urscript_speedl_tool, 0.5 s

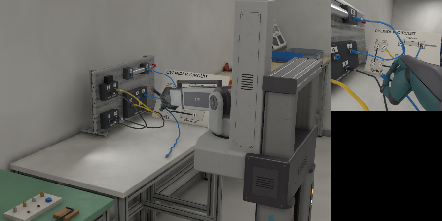R -6 697 2528, -37 78 51, 57 -24 78, 0, tips 19 37 104, 20 56 103, 7 33 70, -8 29 64, -17 31 56. Base. Camera 809, 0 27 96, 100 0 0

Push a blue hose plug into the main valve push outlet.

speedl(in_tool([0.106, 0.037, 0.043, 0.17, -0.40, -0.39]), a=5)
rq_move(255)
set_thumb([0.001, -0.002, 0.002])
set_index([0.000, 0.005, 0.004])
set_middle([0.000, 0.000, 0.000])
set_ring([0.000, 0.000, 0.000])
set_little([0.000, 0.000, 0.000])
set_base([0.000, 0.000, 0.000])
